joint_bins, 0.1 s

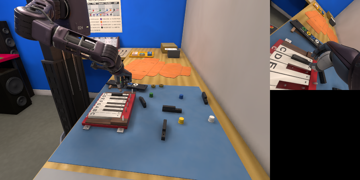R joints 73 55 -99 82 124 -53 -84, 476 -214 74, 3 1 -100, 0 100 1, 18, tips 12 24 104, 20 55 106, 6 55 105, -8 34 53, -18 33 49. Torso joints 712. Base. Camera 772 -749 374, -35 82 -46, 92 39 -2

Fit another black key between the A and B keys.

130 126 126 127 122 142 154 57 128 128 128 128 128 128 128 128 128 128 127 129 128 128 128 128 128 128 128
